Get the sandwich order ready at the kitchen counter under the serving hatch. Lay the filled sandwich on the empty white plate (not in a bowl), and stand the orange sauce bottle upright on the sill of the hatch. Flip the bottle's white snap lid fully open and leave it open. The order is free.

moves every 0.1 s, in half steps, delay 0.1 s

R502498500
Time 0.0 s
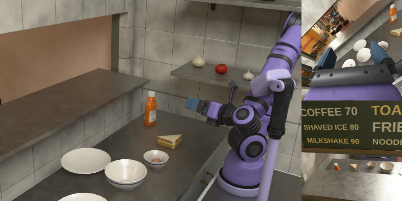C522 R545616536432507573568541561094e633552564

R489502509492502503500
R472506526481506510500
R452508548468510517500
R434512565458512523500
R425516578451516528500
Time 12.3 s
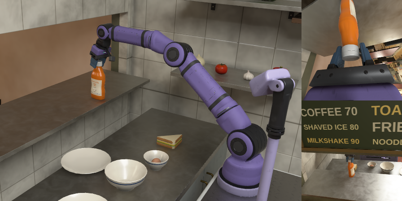C522 R437632702472593522437500422043e536596631

hold
R500500498
hold
R502494498506500499500
R504488498517498493500
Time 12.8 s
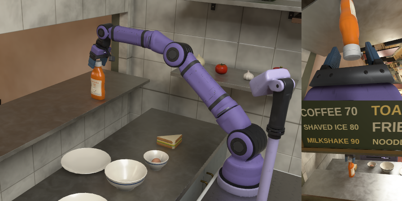C522 R437632702472593523437500422068e535596631

R504482498525498490500
R504480498529498490500
R504480500527500490500
R504482498521500494500
R502492498512500497500
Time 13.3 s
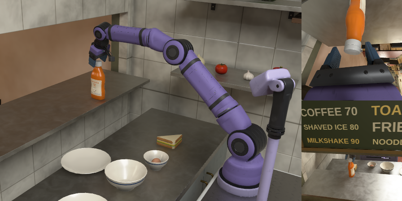C522 R437628702479588543439522424068e535592624

R502494498
hold
hold
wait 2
R499496494500500498488
R497496492500500498460
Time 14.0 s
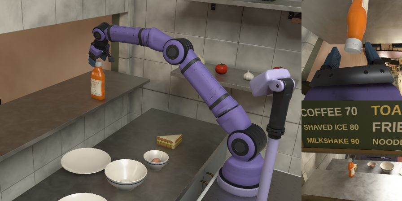C522 R438627702480587546439526425068e534590622

R497498492500500500460
R500498496500500500490
R502498498500500500490
R502498498498500502490
R502498498491500507500
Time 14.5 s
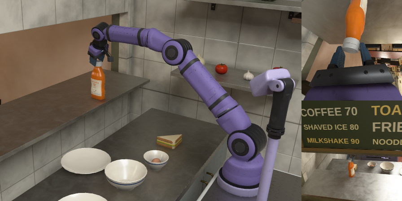C522 R437627701481587546440526425043e533591622

R502496498485500513500
R502494498476500518500
R502494498472500524500
R504492500470500526500
R504492500468500525500
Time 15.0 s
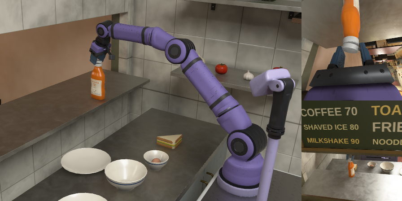C522 R437626701470590532438507422043e538591627

R504492500468500525500
R504492502468502527500
R504492502470502526500
R504494500474500522500
R504494500479500516500
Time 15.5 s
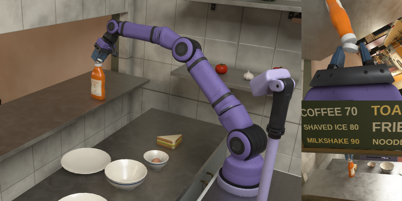C522 R437624702449586506440469426043e546593637

R502496500485500513500
R502496498491500507500
hold
hold
hold
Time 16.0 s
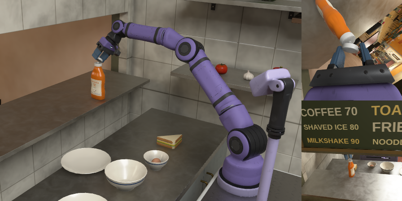C522 R438624703441580496444455431043e549594641

hold
R500498496
hold
hold
R500498496500500500525
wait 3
R502496498502500500500
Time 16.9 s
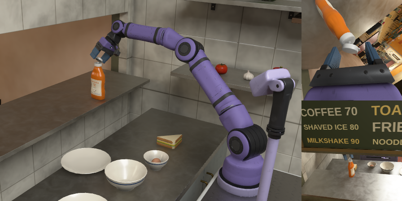C522 R438624702441580496444455431068e549594641

R502496500511500493500
R502496500522500482500
R502494500534500473500
R502492502543498465500
R502488504547498464500
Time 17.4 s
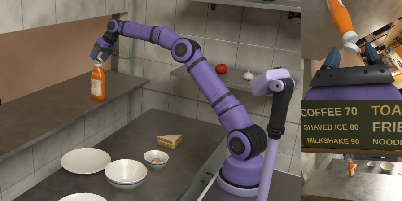C522 R438623703454588512439478424068e544593636

R504488504545500466500
R509480509534500473500
R513476513522500482500
R518474520511502491500
R522472524
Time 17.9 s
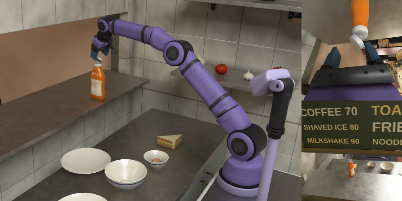C522 R440619707475589538439516423068e535593627

R528478530502500500500
R529490533
R530504531
R524514526
R518516520
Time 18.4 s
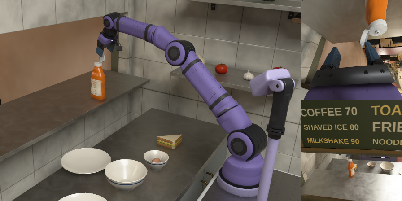C522 R446617715476589540438517423068e537594630

R513514511
R508506503
hold
hold
R502498498
R504496496
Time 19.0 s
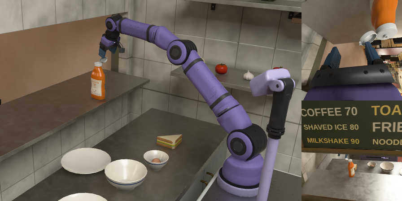C522 R448620717476589540438517423068e539594632

R517480489
R536464481500500500526
R561460465500498500500
R580472453e584412459
R591494443498492498500
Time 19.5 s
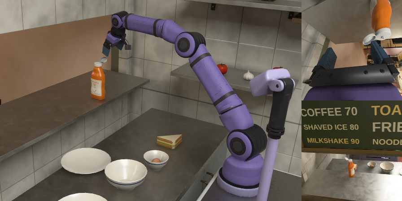C522 R458614712475589539439517423094e547584627

R591526441496484496500
R573558442495480494500
R555582446495478494500
R538596455494478496500
R532600458494478496500
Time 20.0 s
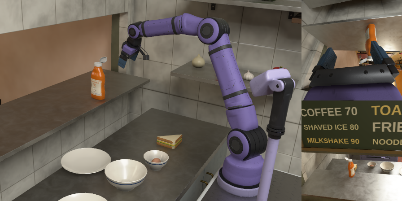C522 R477628698473591533453517413094e568566617

R539596463494480496500
R553592464494478496500
R565584467496478498500
R573580466496478498500
R579578465496478498500
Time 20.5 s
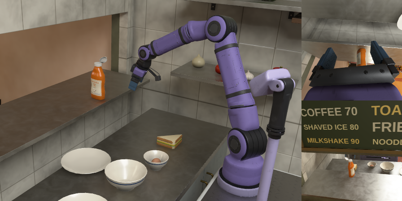C522 R490655689471593523473515405094e576564617

R581576467496478498500
R583574469494478498500
R583570469494478499500
R585568469496478500500
R587566469496478500500e558510531
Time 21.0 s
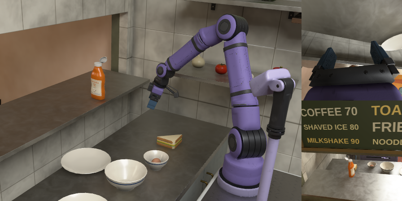C522 R512676681469594513494512401094e588563621

R587566469496478500500e561514535
R589566469498478500500e561518537
R589566467496478500500e565522540
R589562469496478502500e567526540
R583558473498480502500
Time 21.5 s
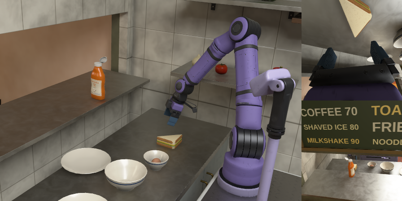C522 R536695673467594504514509401094e604567630

R572550474498484502500
R554536480498488502500
R535522487498492500500
R517510491500494500500
R506502497500498500500
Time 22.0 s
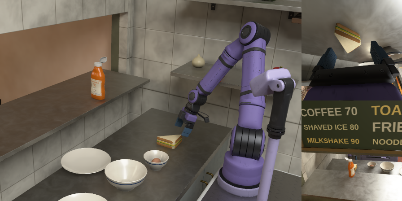C522 R551706669466594498527507404094e617573638

hold
hold
R486512497
R472528498
R462540497500498500500
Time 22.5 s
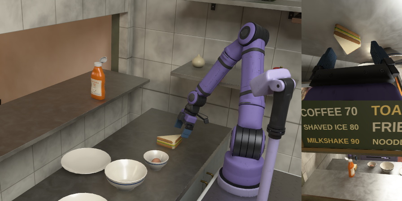C522 R549708669466594497527507404094e617574639

R460546497
R464548495502498500500
R472544496
R480536496
R486526495
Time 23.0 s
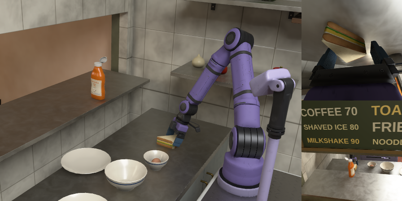C522 R539721669466594497528508404094e604583650

R494512496
hold
hold
hold
R500498498500500500469
hold
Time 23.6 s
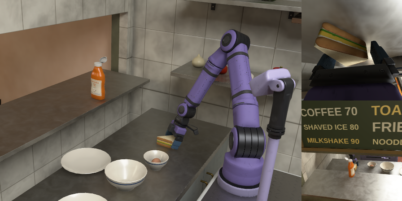C522 R538724668466594497528508404094e601585652

hold
hold
hold
R502500498500500500500
hold
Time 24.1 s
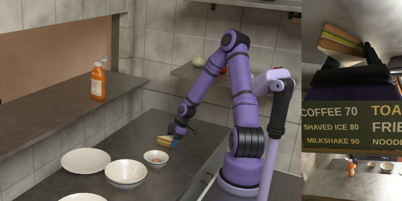C522 R538724668466594497528507404064e601585652

hold
hold
R491476491
R477452484
R464430475500502500500
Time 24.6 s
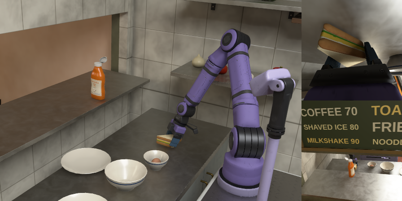C522 R537721667466594497528507404064e601584651

R451422466500504500500
R431434456498504500500
R416454447498504498500
R409476440498506498500
R405488438498506500500
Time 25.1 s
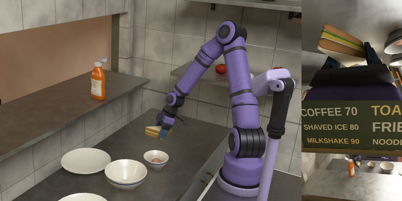C522 R519705657467594497525506403064e592573637

R405494440498506502500
R409496440498506500500
R407496438498506500500
R403496440500506500500
R405496440500506500500
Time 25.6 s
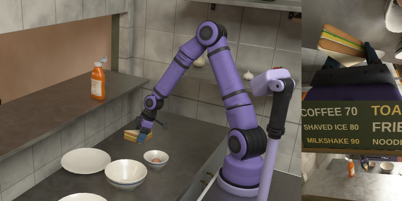C522 R492705640466594497519503402064e569572627

R407496440498504500500
R407496440498504500500
R405498440498506500500
R407496440498506500500
R405496438500506500500
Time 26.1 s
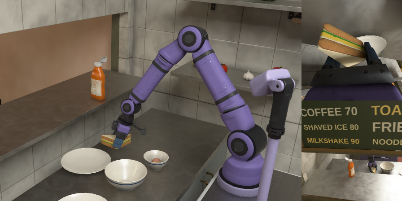C522 R466704624467594497514501401064e548575614

R409500442500506500500
R414506445498506500500
R429520456
R449532466
R464544477
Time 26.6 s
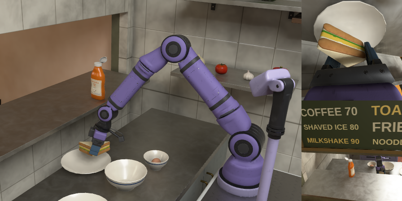C522 R443708610467594497510500400064e530583602

R474550480500502502500
R481546484
R487532491
R494516498
R500504498
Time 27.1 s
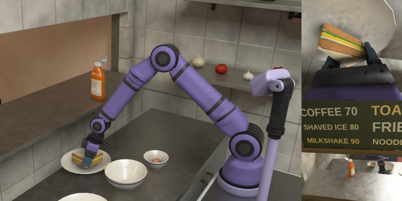C522 R436719606467594497509500400064e520592600

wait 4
R502496500
hold
hold
R502498500
hold
hold
R502498500
R502504500
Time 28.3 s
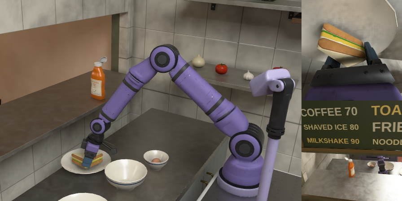C522 R437720606467594497509500400064e520593600

R502508498
R502508498
R502496498
hold
hold
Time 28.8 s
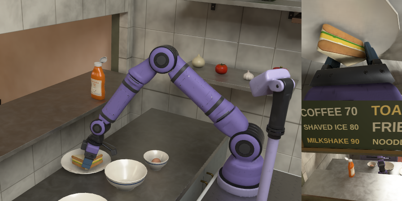C522 R437721606467594497509500400064e519594600

R502498500
hold
hold
R502498498500500500524
hold
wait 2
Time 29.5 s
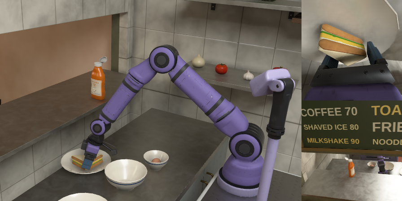C522 R437721606467594497509500400087e519594600

hold
R506482501
R514458501
R524432502
R532412503
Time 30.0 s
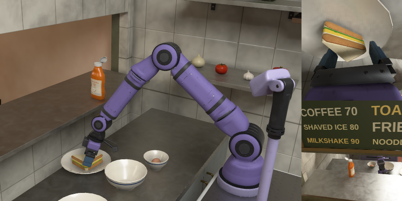C522 R439715606467594497509500400088e521591600

R534404501
R532406501
R526426502
R520446502
R512470499
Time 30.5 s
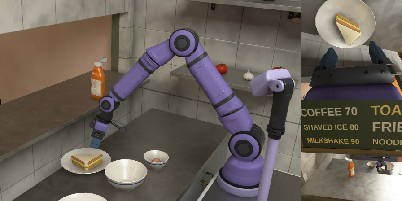C522 R446693607466594497509500400088e537575597

hold
R502496498
hold
hold
hold
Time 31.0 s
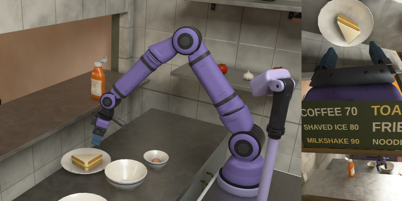C522 R447690607467594497509500400088e540573597

hold
hold
hold
hold
hold
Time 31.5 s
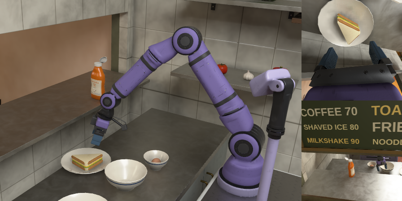C522 R447690607467594497509500400088e540573597

hold
hold
hold
hold
hold
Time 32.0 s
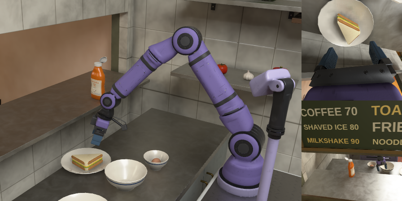C522 R447690607467594497509500400088e540573597

done
